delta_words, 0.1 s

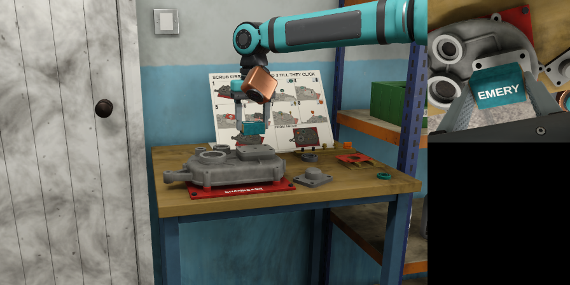R 100 210 980, 0 100 0, 98 0 19, 63. Camera 360, 0 25 97, 100 2 0

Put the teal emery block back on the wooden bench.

R left 40 away 51 ccw 3 close 10
